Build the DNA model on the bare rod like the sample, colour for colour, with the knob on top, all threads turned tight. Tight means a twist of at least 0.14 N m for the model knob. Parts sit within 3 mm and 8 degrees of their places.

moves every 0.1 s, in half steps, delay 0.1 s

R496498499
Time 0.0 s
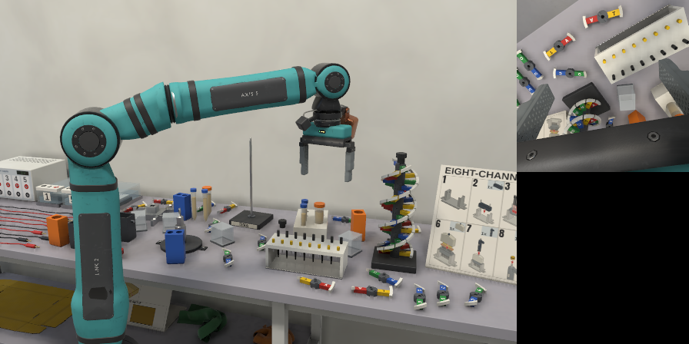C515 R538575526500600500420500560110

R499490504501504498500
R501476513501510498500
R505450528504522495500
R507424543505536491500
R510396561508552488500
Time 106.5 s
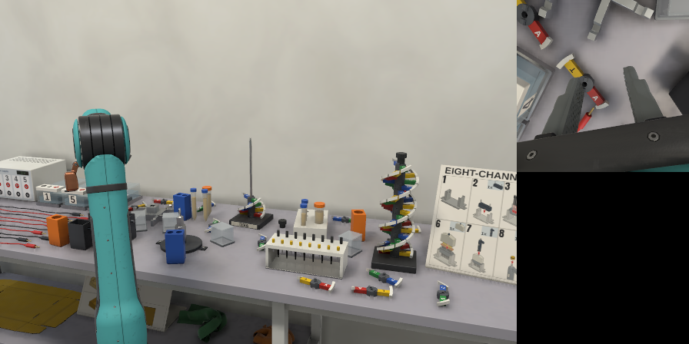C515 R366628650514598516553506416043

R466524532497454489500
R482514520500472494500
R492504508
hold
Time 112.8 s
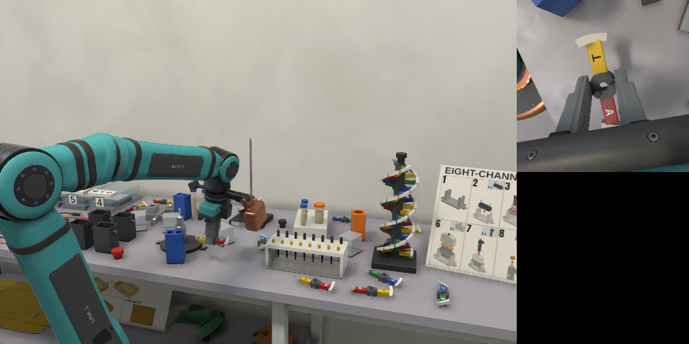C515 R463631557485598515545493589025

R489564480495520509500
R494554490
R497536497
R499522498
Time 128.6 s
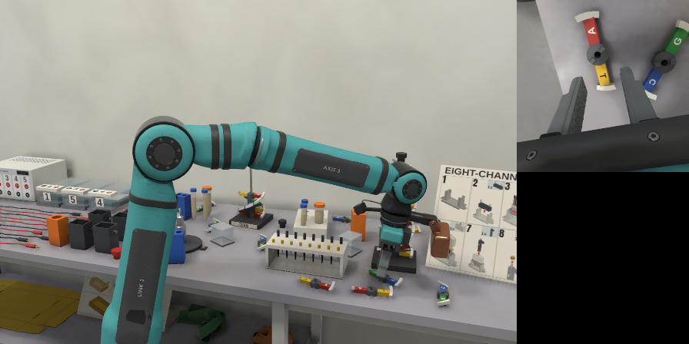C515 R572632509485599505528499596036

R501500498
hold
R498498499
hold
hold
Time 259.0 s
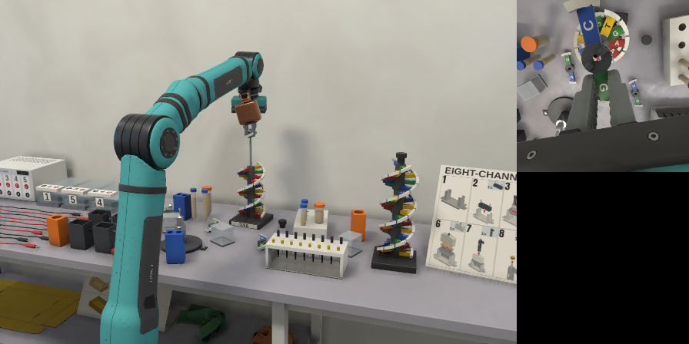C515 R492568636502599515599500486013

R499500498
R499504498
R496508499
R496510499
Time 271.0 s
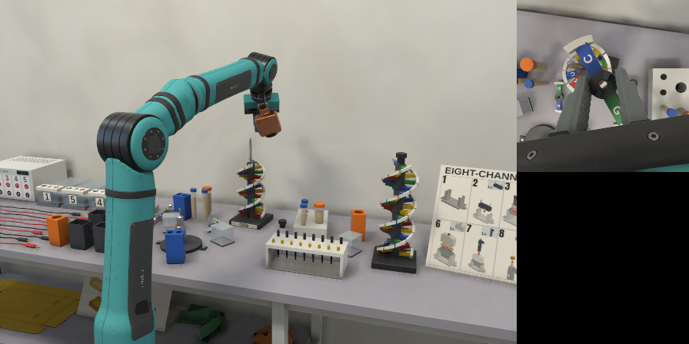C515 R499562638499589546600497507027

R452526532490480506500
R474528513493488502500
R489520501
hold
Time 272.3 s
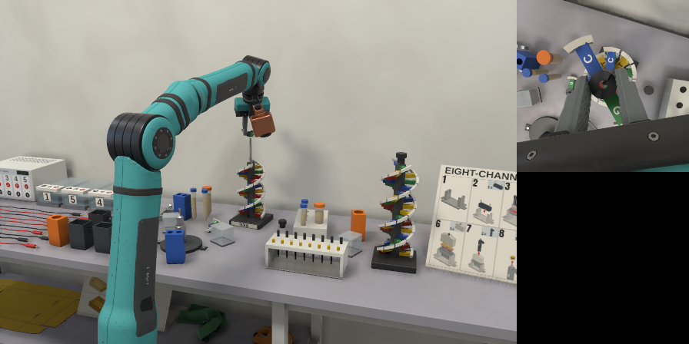C515 R493567643494591541599500516027

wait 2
R499502498
R499506498
R499510498
R499510498
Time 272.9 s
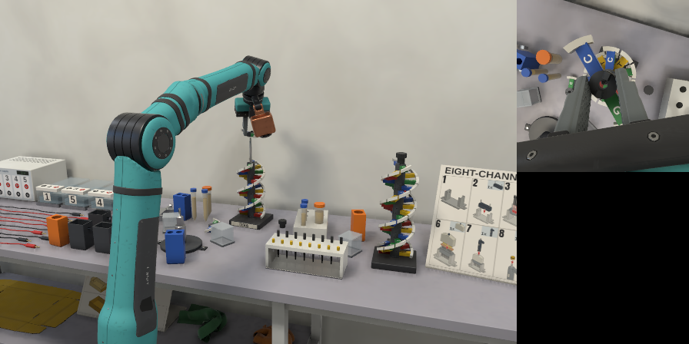C515 R493568642494591541599500516027

R499510498
R499510498
R499508498
R501508498
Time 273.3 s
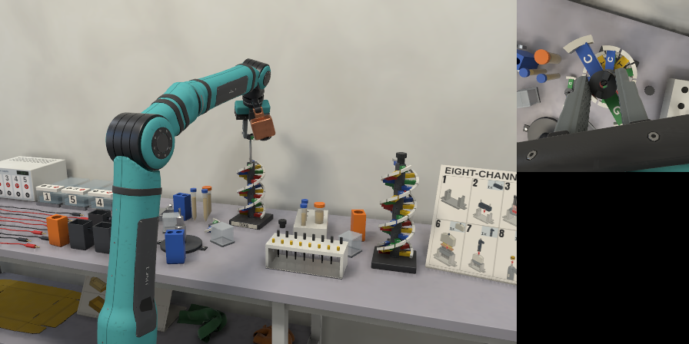C515 R493570642493591541599500516027

R501508498
R501510498
hold
R499506498
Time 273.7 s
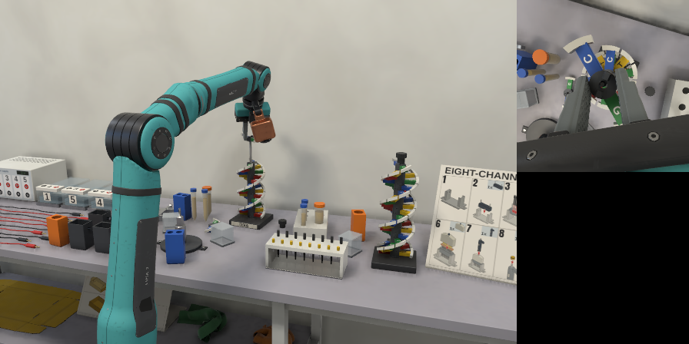C515 R493572643494591542599500516027

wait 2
R499502498
R498498499
R498500499
R498502499
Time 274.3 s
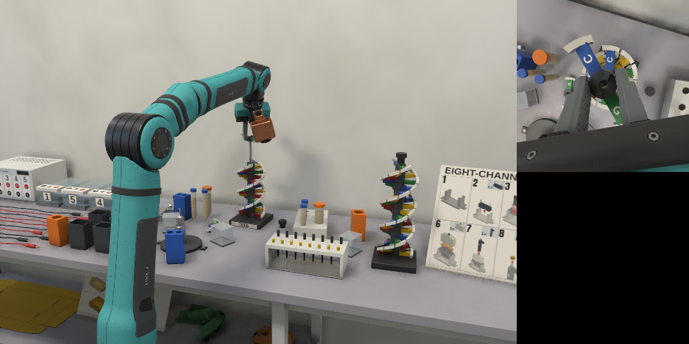C515 R493572643494591541599500516027

R497504497
R497504495
R499504498
R501500498
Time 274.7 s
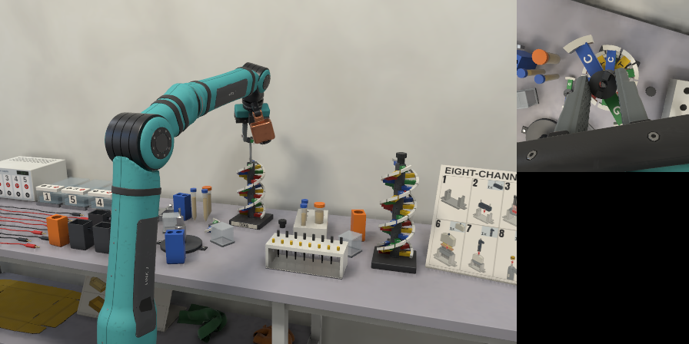C515 R492573643494591541599500516027

hold
hold
hold
R499502498
R499506498
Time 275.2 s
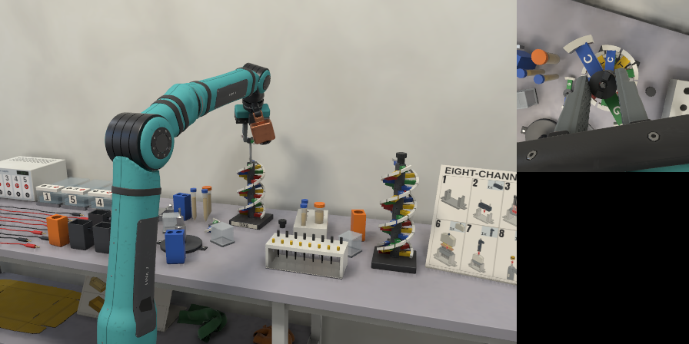C515 R492573643494591541599500516027

hold
hold
hold
R501508496
R501522496
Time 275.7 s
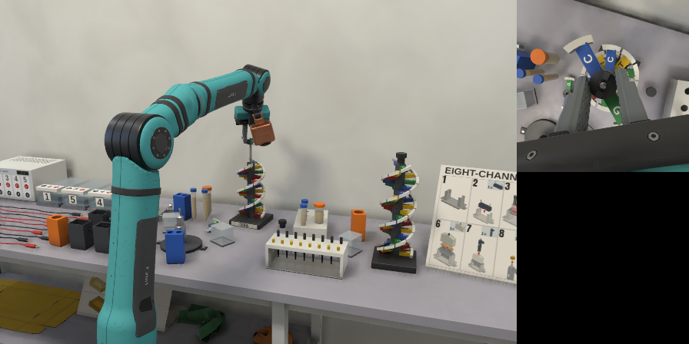C515 R492574643494591541599500516027

R501546496
R501562498
R501568498
R499564498
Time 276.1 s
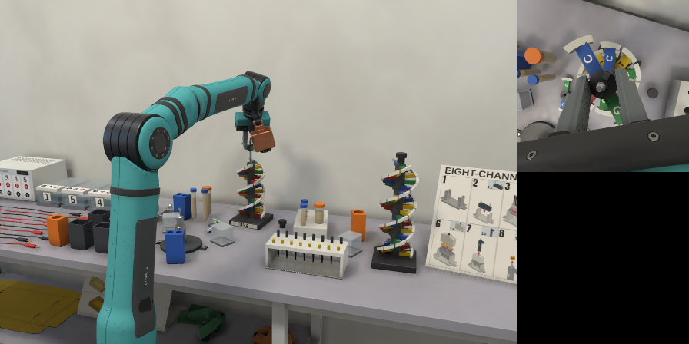C515 R493582643493591541599500517027

R499546496
R499528498
hold
R501502498
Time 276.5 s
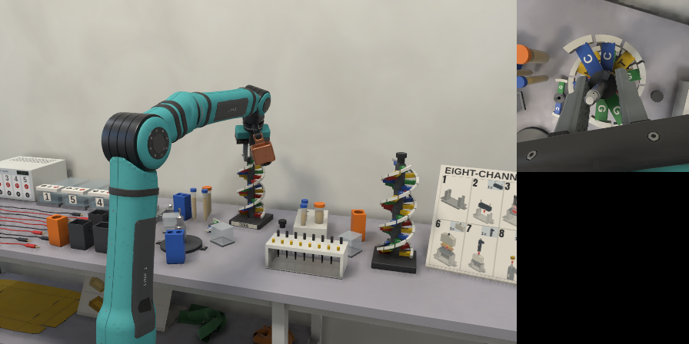C515 R492590643493591541599500516027

hold
hold
R501498498500500500513
hold
hold
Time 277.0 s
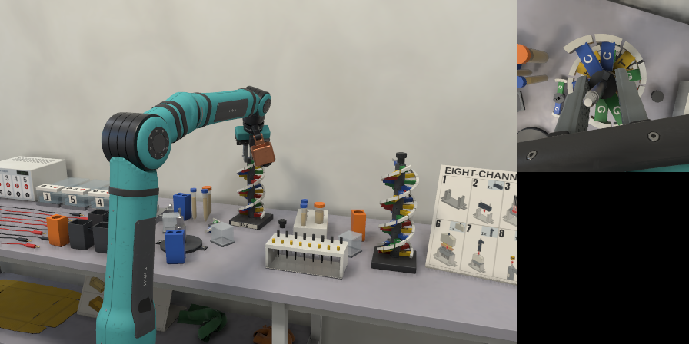C515 R493591643493591541599500516032

hold
R500492494
R501482490
R501462482
R504438472
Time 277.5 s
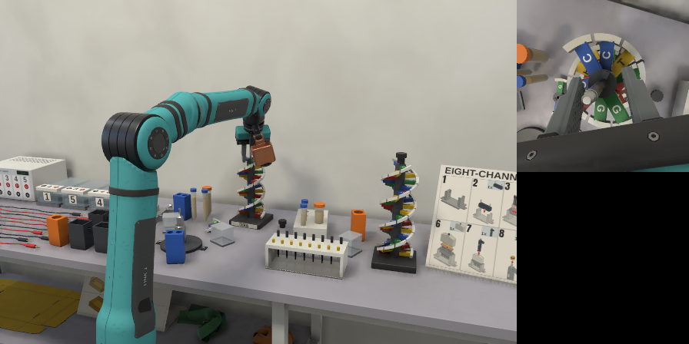C515 R493590642493591541599500516040

R509418461
R515404452500498500500
R531416448497490497500
R552444448493478494500
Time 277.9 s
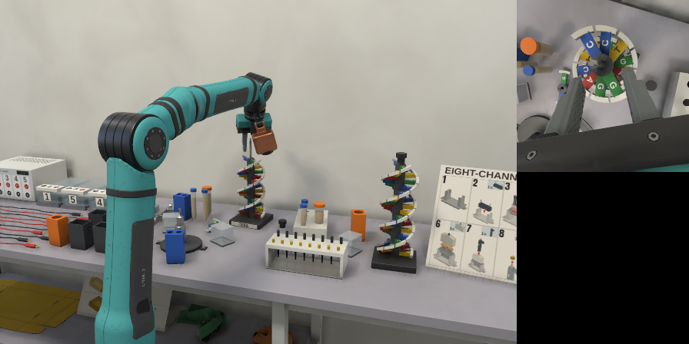C515 R494578636493591541599500517040

R581484447491464489500
R606522446487452486500
R625546443485444486503
R636560442483438485500
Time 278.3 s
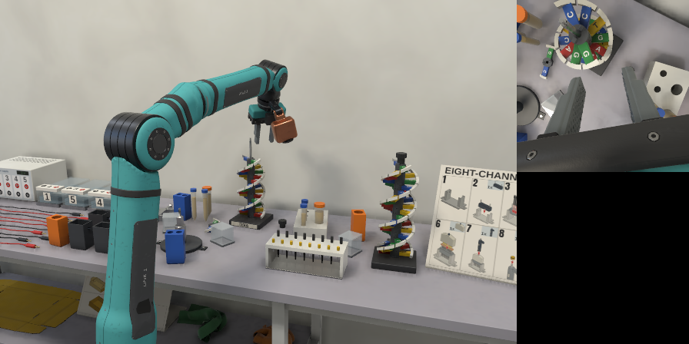C515 R509573626491594534592495539040

R641566441483436485500
R641566439484434483500
R642564437484434483500
R644564438483432485500
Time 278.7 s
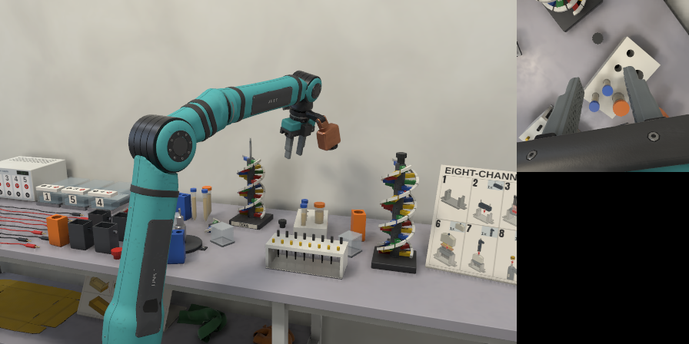C515 R530583617488597522573493568043

R645564440483432485500
R644564442483430487500
R644564444483428487500
R644564444482424489500
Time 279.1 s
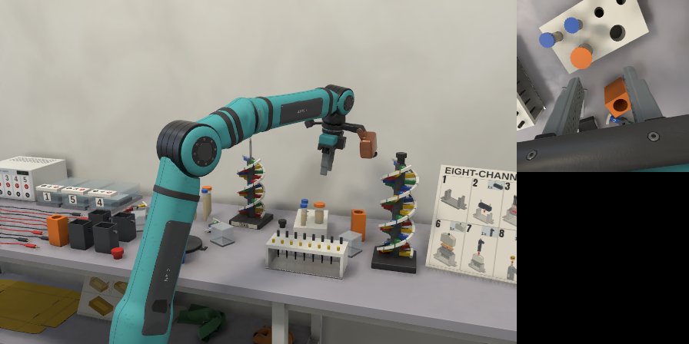C515 R556595607490599508539496592043

R643568446484422491500
R640570449485418496500
R629580452485416502500
R614590456487412511500
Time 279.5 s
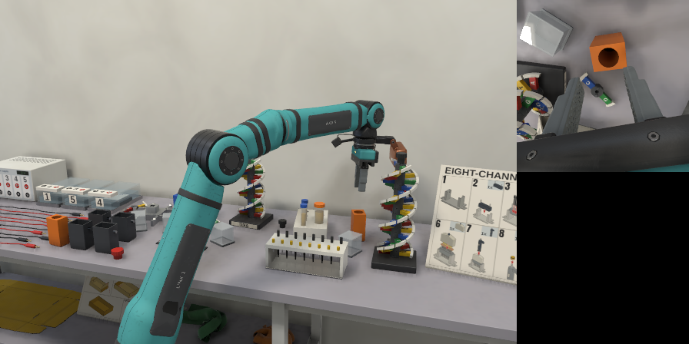C515 R581607597494600495493505600043

R588596460489414518500
R562596463494420523500
R538584469498434524500
R519564474501452521500
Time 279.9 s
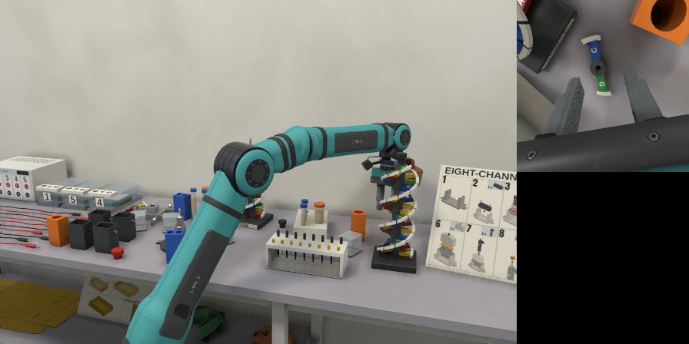C515 R599625589489598484439507579043

R508540486502472515500
R500516492
R499504498501496502500
hold
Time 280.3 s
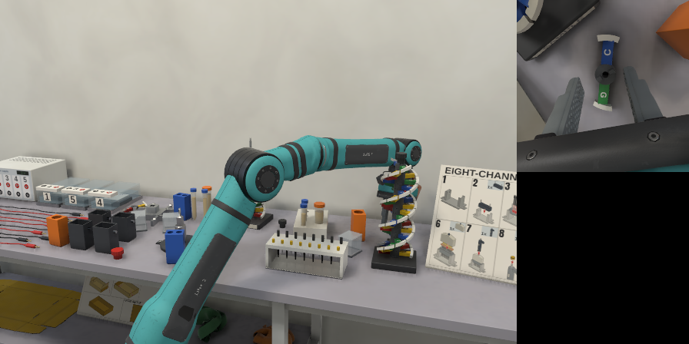C515 R601633586484597482426500567043

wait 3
R496496499
R496496501
hold
R496496501
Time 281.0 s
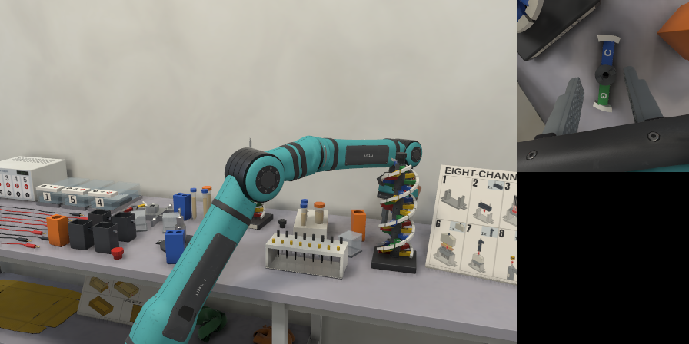C515 R601633586484597482426500567043

hold
hold
R498504499
R498514499
R498530499
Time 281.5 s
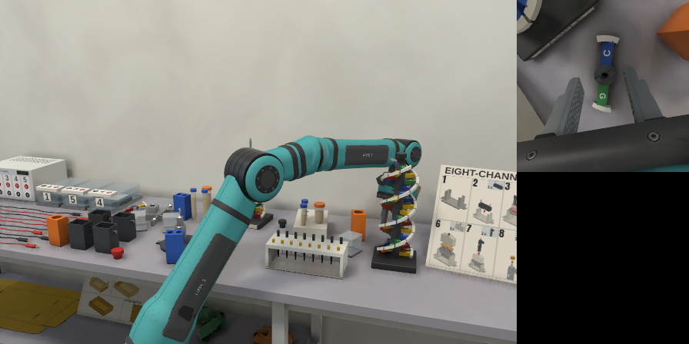C515 R601633586484597482426500567043

R498540499
R500548500
R498546499
R498536499
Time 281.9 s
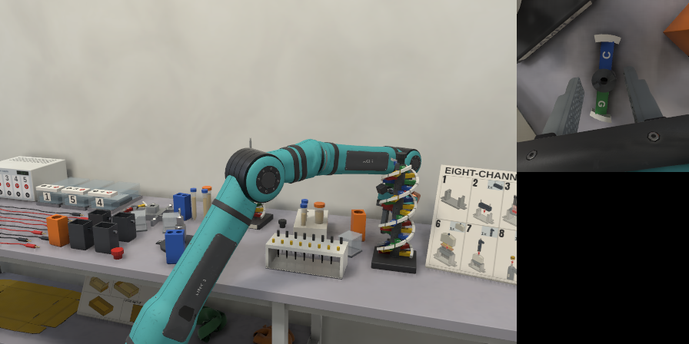C515 R601641586484597482426500567043

R498522499
hold
R498502499
hold
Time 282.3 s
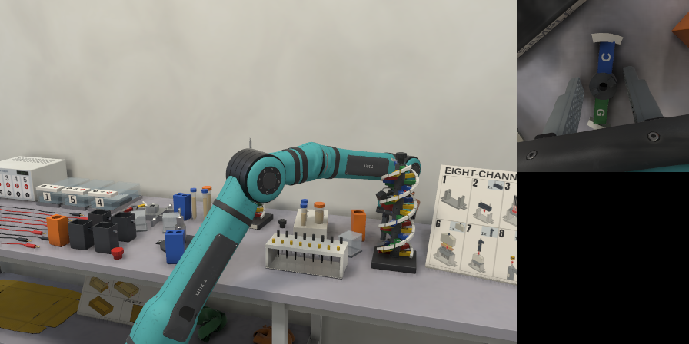C515 R601645586484597482426500567043

hold
R498496499500500500460
R498496499500500500460
R498498499500500500467
hold
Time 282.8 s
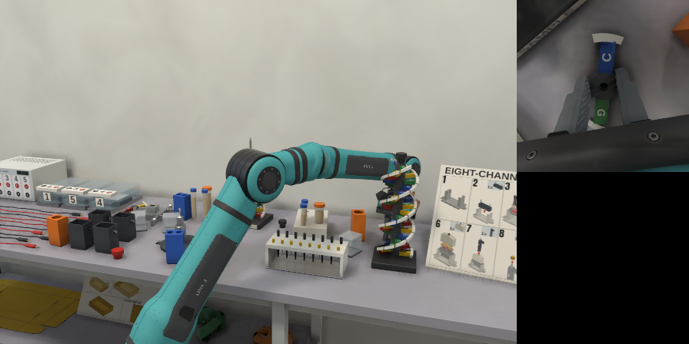C515 R601645586484597482426500567027

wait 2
R498488499
R498474499
R498450499498498499500
R498428499497494497500
R496404501495484495500
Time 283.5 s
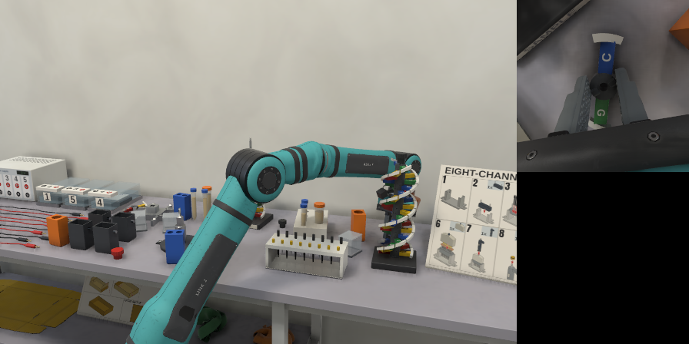C515 R601642586484597482426500567027

R491386504494472492500
R476376512494460490500
R458374524496450491500
R433380540498444491500
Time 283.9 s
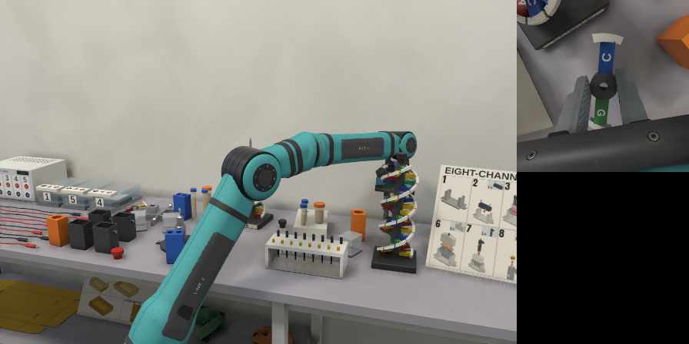C515 R600624587490597477417505556027

R414388551500440494500
R394402562502440494500
R384414568501440496500
R377422570500442500500
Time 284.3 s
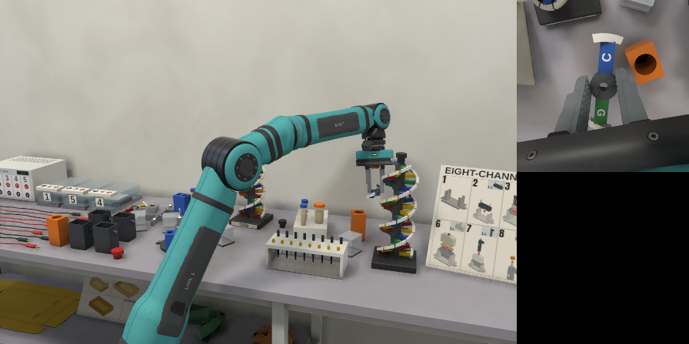C515 R585603597505597476402510519027

R373424571499442502500
R373426571499442504500
R371426570499440504500
R371424569499440504500
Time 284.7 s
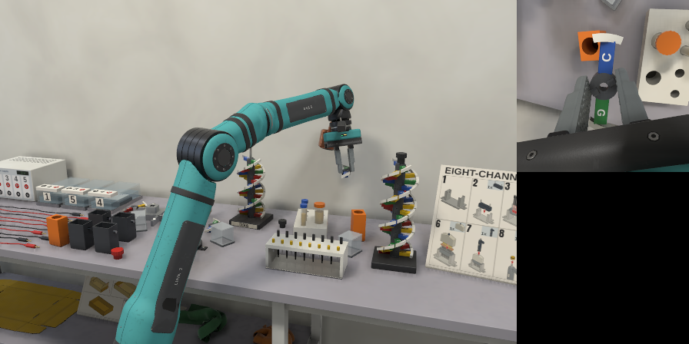C515 R563590610513597479402509483027

R370424566499438502500
R371422564501438502500
R369424562501436502500
R369424562501436504500
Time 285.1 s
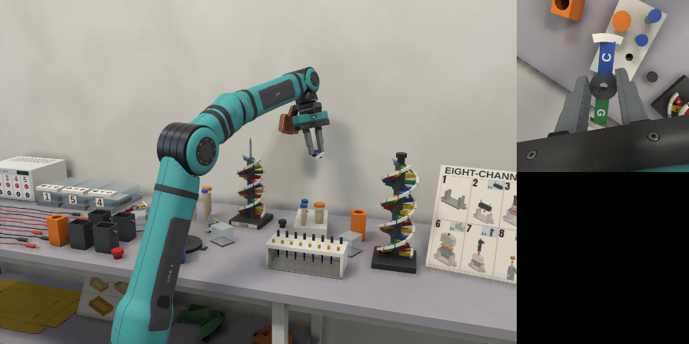C515 R543579620518597483413508452027

R367426561499434504500
R366430559499432504500
R362438556497430503500
R368458549495430503500
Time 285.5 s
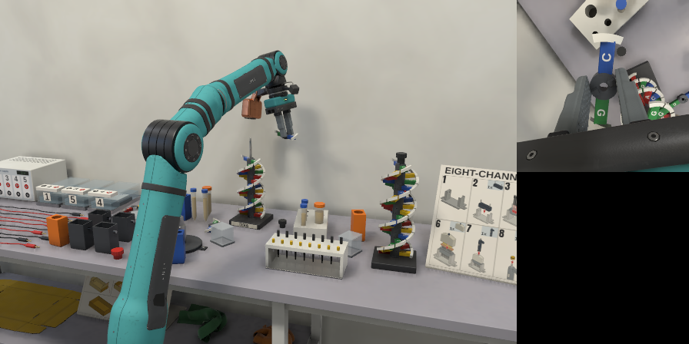C515 R517564633522597492443506418027

R378484543491434502500
R406512532491446502500
R432530521493460502500
R462532508496478501500
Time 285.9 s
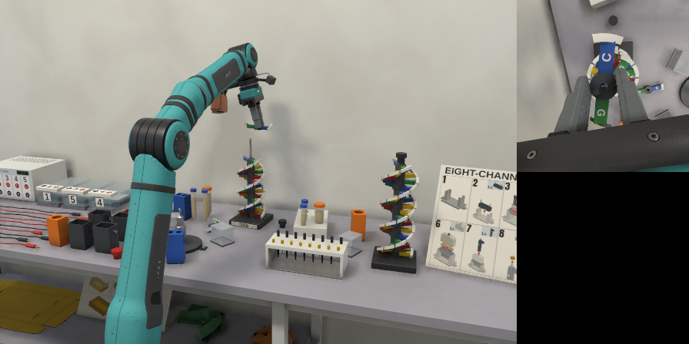C515 R497562641524597496478501402027

R483526502
R496514499500498500500
hold
hold
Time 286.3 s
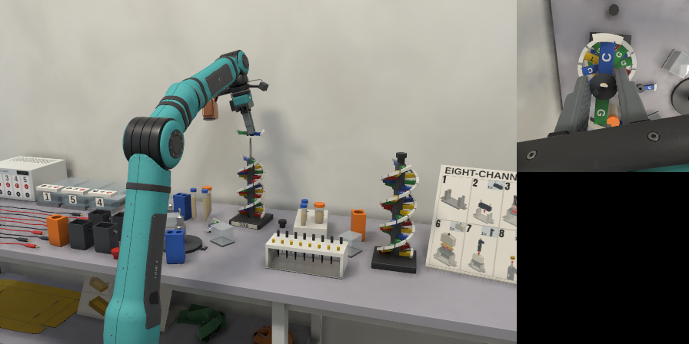C515 R494567642524597496485500401027

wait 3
R502498494
R504498493
hold
hold
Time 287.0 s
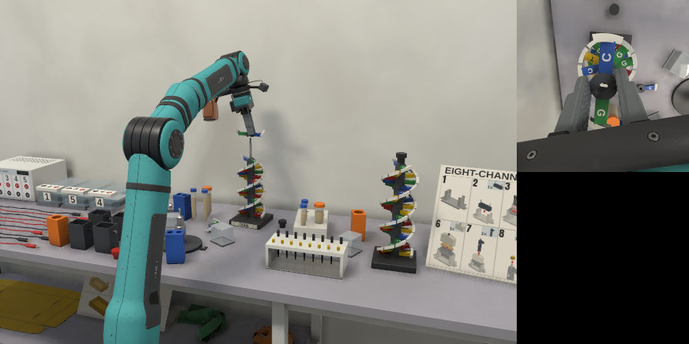C515 R494567641524597497485500401027

hold
hold
R499500498
R498504499
R496508499
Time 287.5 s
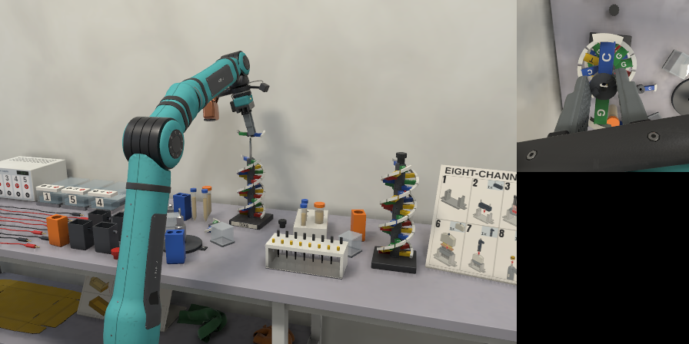C515 R494567641524597497485500401027

R498510499
R499512498
R501512496
R501512496
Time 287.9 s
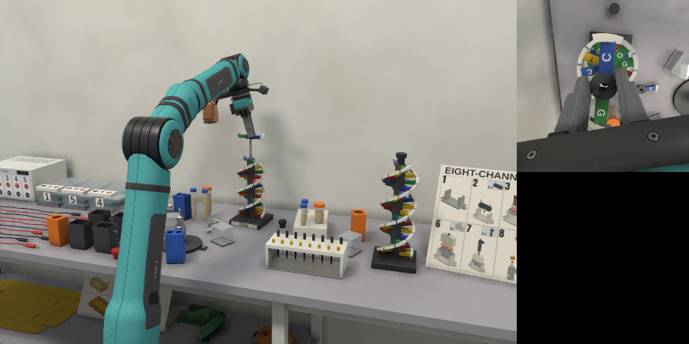C515 R494570642524597496485500401027

R501510496
R499510498
hold
hold
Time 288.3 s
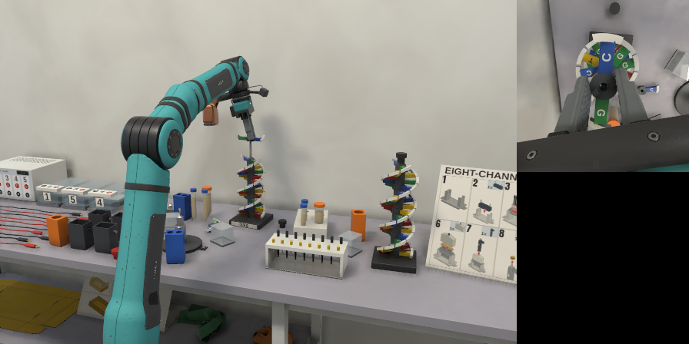C515 R494571642524597497485501401027

R501502498
R499490496
R499492496
R499498498
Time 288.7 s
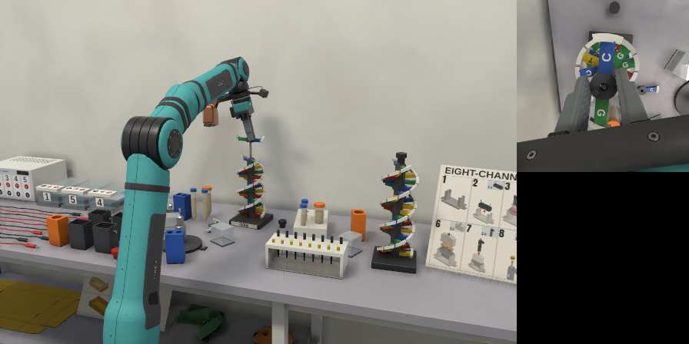C515 R494572642524597497485500401027

R501504498
R501504498
hold
R499500496
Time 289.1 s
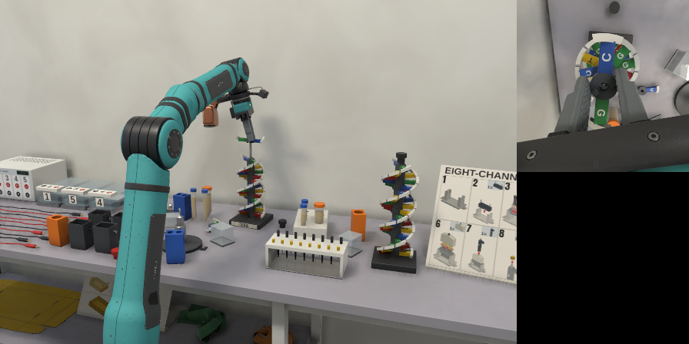C515 R494573642524597496485500401027

hold
hold
R501496498
R501498498
R501502498
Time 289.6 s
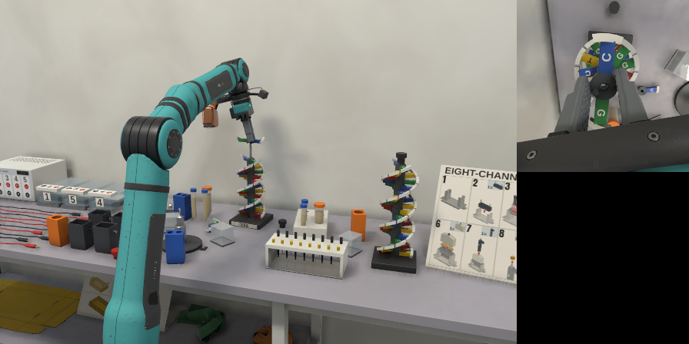C515 R494573642524597496485500401027

R501504498
R499504498
hold
hold
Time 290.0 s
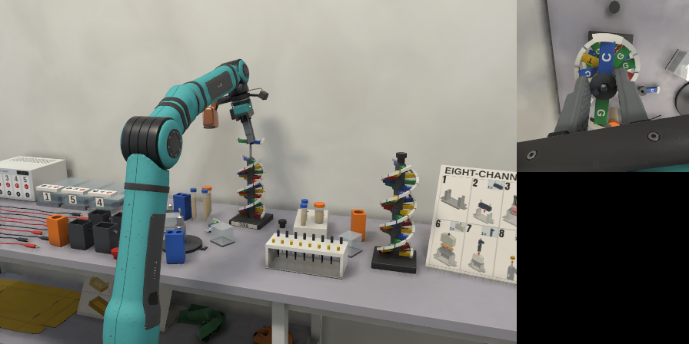C515 R494574642524597496485500401027

hold
R501506496
R501518496
R501536496
R501548496
